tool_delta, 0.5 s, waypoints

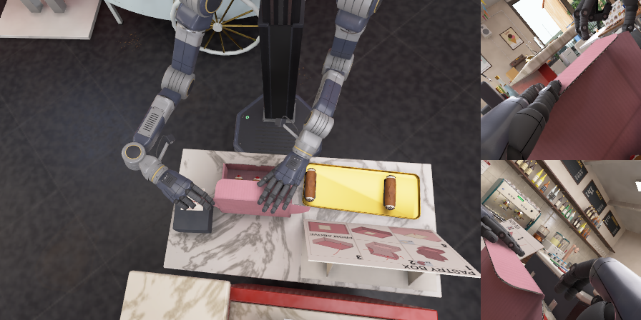R -203 972 219, 55 73 -40, 60 -68 -42, 60, tips 14 9 124, 24 84 125, 6 84 125, -10 40 66, -21 40 59. L 14 1032 264, -26 88 -40, 49 47 73, 30, tips 56 -104 74, 27 -146 94, 5 -154 102, -18 -144 98, -40 -123 85. Base. Camera 1195, -9 94 33, 100 10 0

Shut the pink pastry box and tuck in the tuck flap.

R543500500500500500501t501500500i500500500m500499500r500500499l499499501 L500502503498500500498t499501502i500504505m500500500r500500500l500500500 B500500500
